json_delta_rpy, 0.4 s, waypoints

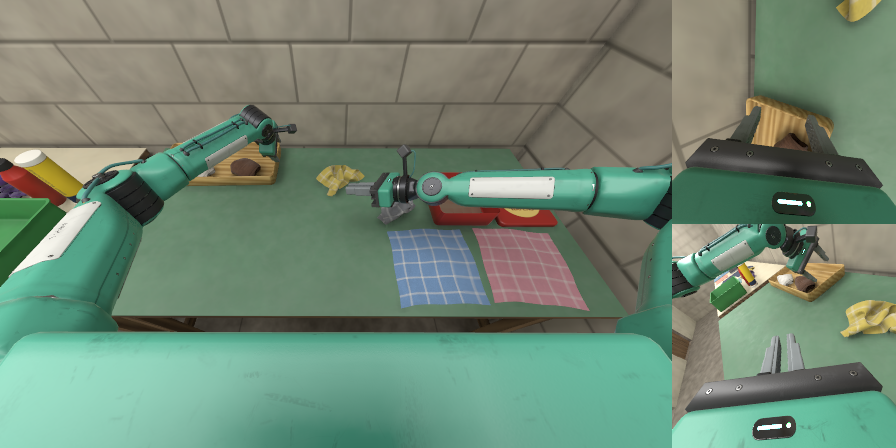R 566 -43 214, 34 88 -34, 86 -44 -26, 10. L 852 226 130, 54 -3 -84, -84 4 -54, 66. Base. Head 0 54. Camera 129 0 661, 58 0 -81, 0 -100 0

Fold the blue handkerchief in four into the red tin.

{"right": {"position": {"x": 0.4, "y": -0.7, "z": -0.4}}, "left": {"position": {"x": 0.4, "y": -0.7, "z": -0.3}}, "base": {"forward": 6.5, "left": -116.2, "turn_left": 0.0}}
